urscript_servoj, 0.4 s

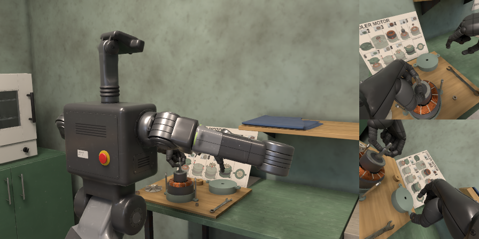R joints 57 67 -69 129 34 -41 31, 452 -175 177, 43 5 -90, 66 67 35, 28, tips 15 17 124, 15 76 125, 7 43 74, -10 41 66, -21 39 60. L joints 39 29 -51 127 30 -77 69, 405 -3 156, -1 -48 -88, -99 14 -6, 1, tips 17 -34 108, 18 -56 110, 6 -45 63, -10 -43 56, -22 -42 51. Torso joints 322. Base. Camera -832 -853 595, 82 56 -15, 56 -83 -2
servoj([0.9931, 1.1706, -1.1986, 2.2592, 0.5933, -0.7166, 0.5338]) # right
rq_move(182) # right
set_thumb([0.015, 0.017, 0.124]) # right
set_index([0.015, 0.076, 0.125]) # right
set_middle([0.007, 0.043, 0.074]) # right
set_ring([-0.010, 0.041, 0.066]) # right
set_little([-0.021, 0.039, 0.060]) # right
servoj([0.6808, 0.5139, -0.8839, 2.2104, 0.5254, -1.3430, 1.2109]) # left
rq_move(252) # left
set_thumb([0.017, -0.034, 0.108]) # left
set_index([0.018, -0.056, 0.110]) # left
set_middle([0.006, -0.045, 0.063]) # left
set_ring([-0.010, -0.043, 0.056]) # left
set_little([-0.022, -0.042, 0.051]) # left
set_torso([0.322])
set_base([0.000, 0.000, 0.0000])

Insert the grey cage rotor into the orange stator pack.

servoj([0.9923, 1.1711, -1.1985, 2.2600, 0.5919, -0.7163, 0.5347]) # right
set_little([-0.021, 0.039, 0.059]) # right
servoj([0.6521, 0.5217, -0.8943, 2.1977, 0.5001, -1.3075, 1.2028]) # left
rq_move(255) # left
set_thumb([0.021, -0.059, 0.089]) # left
set_index([0.024, -0.032, 0.089]) # left
set_middle([0.006, -0.044, 0.063]) # left
set_ring([-0.010, -0.042, 0.056]) # left
set_little([-0.021, -0.041, 0.051]) # left
set_base([0.000, 0.000, -0.0001])
